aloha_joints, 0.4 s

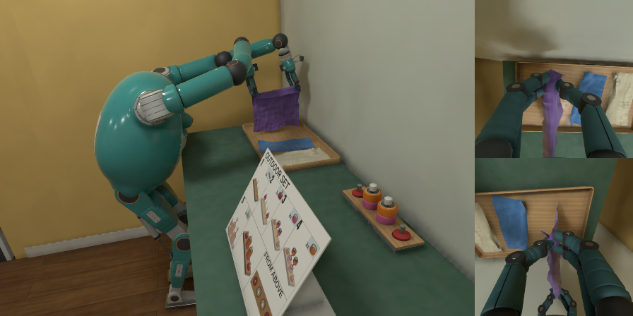R joints 124 19 -66 70 87 -97 -13, 507 131 236, 20 4 -98, -2 100 4, 0, tips 0 -8 146, 12 3 147, -12 4 147. L joints 116 36 -61 45 -105 91 -56, 719 130 238, 32 -1 -95, 2 -100 1, 1, tips 0 7 146, 12 -8 148, -12 -15 146. Torso joints 420. Base. Camera 196 -1453 667, 11 89 -43, 98 -16 -9
[2.017, 0.636, -1.064, 0.790, -1.830, 1.580, -0.979, 0.01, 0.000, 0.007, 0.146, 0.012, -0.008, 0.148, -0.012, -0.015, 0.146, 2.168, 0.328, -1.148, 1.220, 1.526, -1.695, -0.230, 0.00, 0.000, -0.008, 0.146, 0.012, 0.003, 0.147, -0.012, 0.004, 0.147, 0.420, 0.000, 0.000, 0.000]

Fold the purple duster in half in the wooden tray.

[2.077, 0.557, -1.070, 0.686, -1.831, 1.594, -0.989, 0.00, 0.000, 0.000, 0.143, 0.012, -0.001, 0.145, -0.012, -0.013, 0.145, 2.180, 0.413, -1.142, 1.274, 1.591, -1.724, -0.244, 0.00, 0.000, 0.006, 0.140, 0.012, -0.006, 0.142, -0.012, -0.006, 0.142, 0.420, 0.000, 0.000, 0.000]
